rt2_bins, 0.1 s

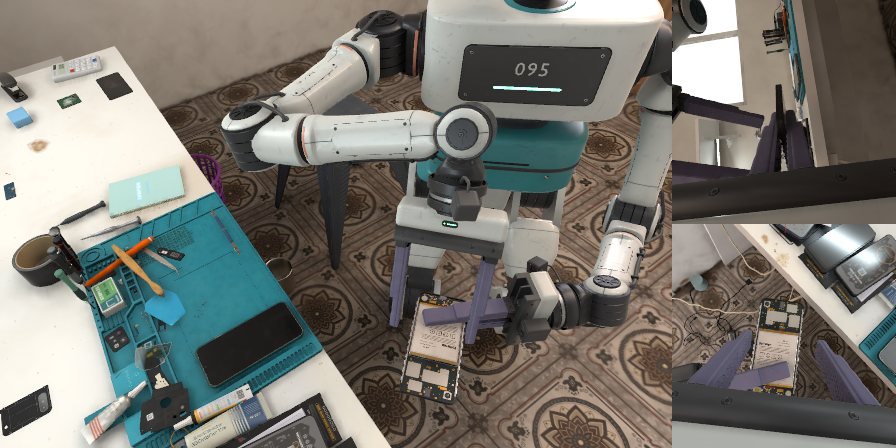R 497 -108 101, 47 -4 -88, -9 -100 0, 89. L 463 -108 51, 29 -96 0, 0 0 -100, 8. Camera 814 -130 640, -65 -20 -73, -21 97 -8

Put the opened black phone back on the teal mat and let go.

0 129 129 123 128 128 128 78 128 128 128 128 128 128 255
